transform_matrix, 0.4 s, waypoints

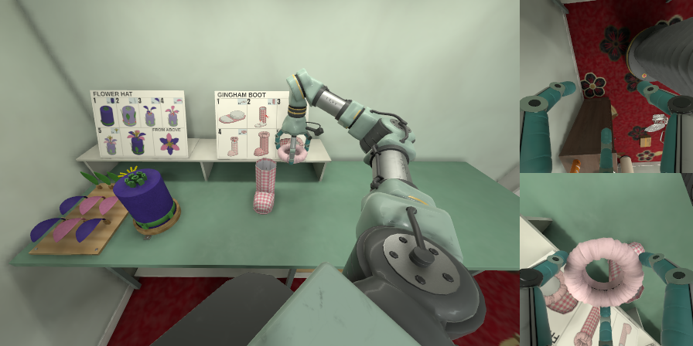R 449 -516 258, 0 -1 -100, 33 94 -1, 110, tips 0 -68 147, 53 28 147, -53 29 147. L 347 358 291, 0 0 -100, -26 -96 0, 100, tips 0 58 147, 50 -29 147, -50 -29 146. Base. Head -40 40. Camera 90 -55 632, 59 -49 -65, -64 -77 0
right matrix: -0.945 0.328 0.002 0.449 0.328 0.944 -0.007 -0.516 -0.004 -0.006 -1.000 0.258; gripper: 0.110; thumb: 0.000 -0.068 0.147; index: 0.053 0.028 0.147; middle: -0.053 0.029 0.147
left matrix: 0.965 -0.263 0.002 0.347 -0.263 -0.965 -0.002 0.358 0.002 0.001 -1.000 0.291; gripper: 0.100; thumb: 0.000 0.058 0.147; index: 0.050 -0.029 0.147; middle: -0.050 -0.029 0.146
base: 0.000 0.000 0.000
head: -0.696 0.699

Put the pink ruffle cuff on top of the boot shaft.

right matrix: -0.986 0.165 0.010 0.516 0.165 0.986 -0.003 -0.450 -0.010 -0.002 -1.000 0.240; gripper: 0.094; thumb: 0.000 -0.061 0.147; index: 0.046 0.025 0.147; middle: -0.047 0.023 0.147
left matrix: 0.965 -0.263 0.001 0.348 -0.263 -0.965 -0.003 0.358 0.001 0.003 -1.000 0.290; middle: -0.050 -0.030 0.147
